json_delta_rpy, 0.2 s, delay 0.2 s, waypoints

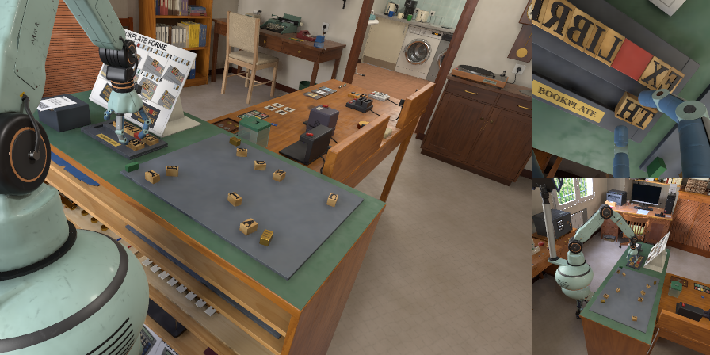R 270 -449 906, 2 -9 -100, -100 2 -2, 100, tips 0 -111 126, 27 15 147, -27 16 146. Base. Camera -586 164 1412, 43 -74 -51, -81 -57 14

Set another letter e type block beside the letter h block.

{"arm": {"position": {"x": -73.1, "y": 3.0, "z": 33.7}, "rotation": {"roll": 2.3, "pitch": -0.6, "yaw": -15.8}, "thumb": {"thumb_x": 0.0, "thumb_y": 0.1, "thumb_z": 0.0}, "index": {"index_x": -1.0, "index_y": -0.5, "index_z": 0.3}, "middle": {"middle_x": -0.1, "middle_y": 0.1, "middle_z": -0.1}}, "base": {"forward": -0.8, "left": 0.0, "turn_left": 0.0}}
